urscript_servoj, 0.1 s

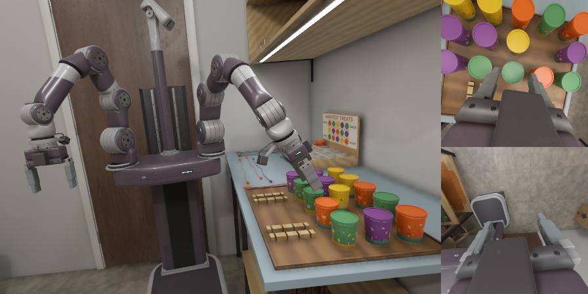R joints 35 -7 22 123 0 43 -35, 275 -341 129, 0 0 -100, 0 -100 0, 94. L joints 18 14 36 81 -39 43 93, 463 417 105, 6 47 -88, 99 -13 0, 65. Torso joints 603. Base. Camera 1031 80 347, -97 15 -20, 17 98 -8
servoj([0.6175, -0.1247, 0.3795, 2.1442, -0.0003, 0.7431, -0.6174]) # right
rq_move(0) # right
servoj([0.3062, 0.2386, 0.6346, 1.4212, -0.6851, 0.7464, 1.6208]) # left
rq_move(78) # left
set_torso([0.603])
set_base([0.000, 0.000, 0.0000])

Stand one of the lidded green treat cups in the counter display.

servoj([0.3097, 0.2335, 0.6369, 1.4265, -0.6868, 0.7428, 1.6199]) # left
